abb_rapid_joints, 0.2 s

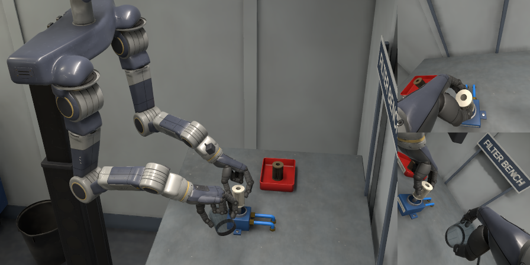R joints 25 -2 -1 113 36 -67 -55, 467 -251 1031, 36 -4 -93, 84 45 30, 50, tips 15 14 124, 24 79 125, 6 79 125, -10 43 56, -22 42 51. L joints -32 14 -11 88 -24 -66 79, 488 -60 969, 18 -41 -90, -91 -42 0, 31, tips 15 -21 124, 24 -67 125, 6 -69 125, -10 -43 56, -22 -42 51. Torso joints 746. Base. Camera 700 -1375 2014, -21 83 -52, 98 21 -5
T_ROB_R: MoveAbsJ [24.9,-2.0,-1.3,112.9,35.5,-67.2,-54.5], vmax, fine, tool0;
T_ROB_R: g_MoveTo 49.8;
T_ROB_R: Set_thumb [15.0,14.0,124.4];
T_ROB_R: Set_index [24.1,79.1,125.3];
T_ROB_R: Set_middle [6.4,78.6,125.3];
T_ROB_R: Set_ring [-10.4,43.0,55.9];
T_ROB_R: Set_little [-21.9,41.9,51.0];
T_ROB_L: MoveAbsJ [-31.5,13.7,-10.6,87.9,-24.3,-65.8,79.1], vmax, fine, tool0;
T_ROB_L: g_MoveTo 31.4;
T_ROB_L: Set_thumb [14.8,-21.3,124.4];
T_ROB_L: Set_index [24.5,-66.8,125.4];
T_ROB_L: Set_middle [5.8,-68.6,125.5];
T_ROB_L: Set_ring [-10.2,-43.2,55.9];
T_ROB_L: Set_little [-21.9,-41.7,50.7];
Set_torso [745.9];
Set_base [0.0,0.0,0.0];

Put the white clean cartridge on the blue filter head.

T_ROB_R: g_MoveTo 35.1;
T_ROB_R: Set_thumb [16.6,42.0,118.5];
T_ROB_R: Set_index [22.1,65.9,123.3];
T_ROB_R: Set_middle [6.2,65.9,121.9];
T_ROB_R: Set_ring [-10.7,43.3,55.7];
T_ROB_R: Set_little [-21.5,41.9,50.9];
T_ROB_L: MoveAbsJ [-31.9,14.5,-10.9,85.6,-25.2,-66.3,79.3], vmax, fine, tool0;
T_ROB_L: g_MoveTo 16.5;
T_ROB_L: Set_thumb [17.7,-50.3,115.3];
T_ROB_L: Set_index [21.9,-52.0,120.6];
T_ROB_L: Set_middle [5.7,-53.7,119.6];
T_ROB_L: Set_ring [-10.5,-43.0,55.5];
T_ROB_L: Set_little [-21.3,-41.3,50.7];
Set_base [0.0,-0.1,0.0];
